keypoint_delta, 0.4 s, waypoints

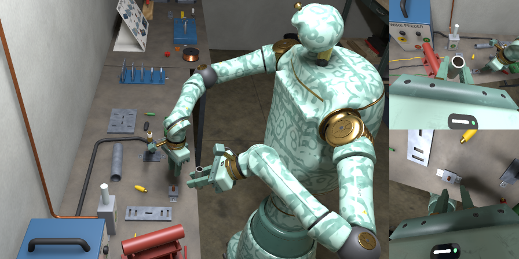R -22 962 978, -1 100 0, -60 -1 80, 28. L 37 756 733, -80 57 19, 23 0 97, 24. Base. Camera 1067, 3 62 78, 100 -5 0

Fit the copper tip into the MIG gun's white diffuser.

R497502489501500499500500499 L501499501497501490501501509 B501500500
